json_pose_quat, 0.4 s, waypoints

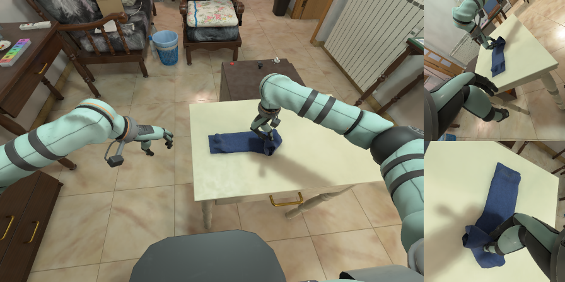R 468 -245 840, -32 -54 -78, 42 66 -63, 3, tips 13 25 106, 18 40 105, 4 41 105. L 423 113 897, 0 0 -100, -45 89 0, 40, tips 12 -13 105, 18 -66 106, 3 -66 105. Base. Head -6 49. Camera 135 -8 1355, 55 -7 -83, -10 -99 1
{"right": {"position": [0.468, -0.245, 0.840], "rotation": [0.085, -0.261, -0.907, 0.320], "gripper": 0.003, "thumb": [0.013, 0.025, 0.106], "index": [0.018, 0.040, 0.105], "middle": [0.004, 0.041, 0.105]}, "left": {"position": [0.423, 0.113, 0.897], "rotation": [0.002, 0.233, -0.972, -0.001], "gripper": 0.040, "thumb": [0.012, -0.013, 0.105], "index": [0.018, -0.066, 0.106], "middle": [0.003, -0.066, 0.105]}, "base": [0.000, 0.000, 0.000], "head": [-0.103, 0.855]}

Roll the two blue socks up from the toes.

{"right": {"position": [0.477, -0.228, 0.831], "rotation": [0.084, -0.185, -0.894, 0.400], "gripper": 0.000, "thumb": [0.017, 0.066, 0.086], "index": [0.015, 0.019, 0.092], "middle": [0.005, 0.027, 0.098]}, "left": {"position": [0.424, 0.114, 0.897], "rotation": [0.002, 0.233, -0.972, 0.000], "thumb": [0.013, -0.012, 0.105], "middle": [0.003, -0.065, 0.106]}}
